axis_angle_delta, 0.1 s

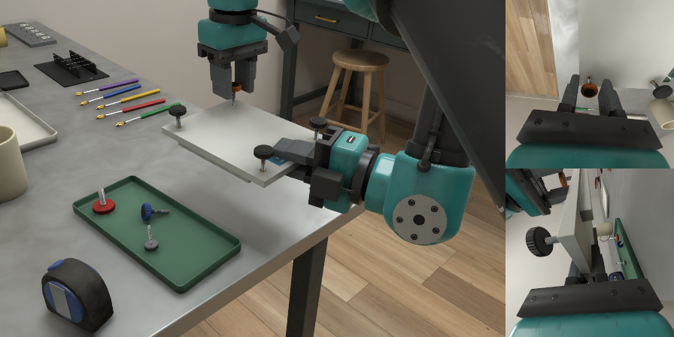R 570 -48 105, 92 40 1, 1 -1 -100, 10. L 731 -83 145, 0 -1 -100, -3 100 -1, 34. Camera 195 315 405, 65 -54 -53, -62 -78 3

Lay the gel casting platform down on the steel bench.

right position: 0.0 0.0 0.1; rotation: 0.01 -0.99 -0.13 0.6; gripper: 0.0
left position: 0.0 0.0 0.0; rotation: 0.00 0.00 -1.00 26.1
